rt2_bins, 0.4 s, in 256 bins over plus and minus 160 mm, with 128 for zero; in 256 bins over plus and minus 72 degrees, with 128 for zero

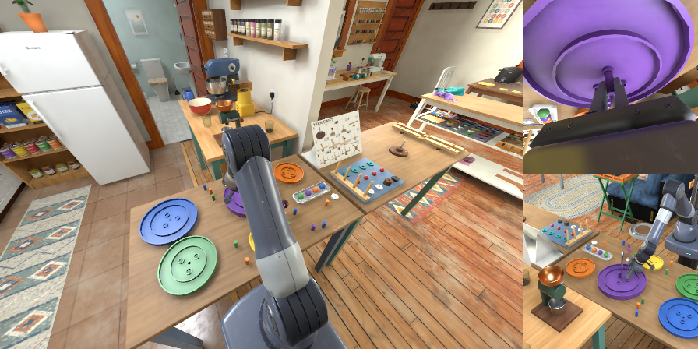R 590 -124 60, 30 -38 -87, 78 63 0, 14. Base. Head -30 42. Camera 14 112 749, 64 -37 -67, -49 -87 0

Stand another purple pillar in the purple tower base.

0 128 129 122 128 128 128 255 128 128 128 128 128
